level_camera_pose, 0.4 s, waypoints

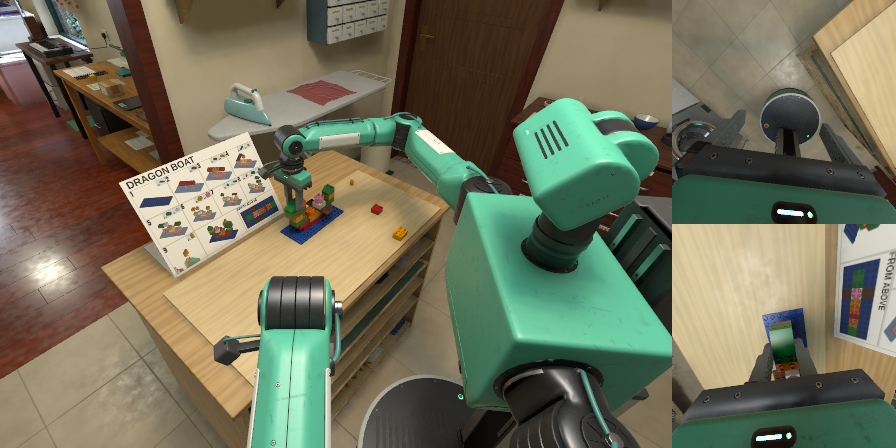R -111 654 865, 0 100 0, -78 1 63, 31. L -34 539 242, 0 100 0, 0 0 100, 110. Base. Camera 792, 2 65 76, 100 -3 0
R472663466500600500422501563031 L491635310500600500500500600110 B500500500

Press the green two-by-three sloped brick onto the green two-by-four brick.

R473664467500600500422501563020 L491635310501600500500500600110
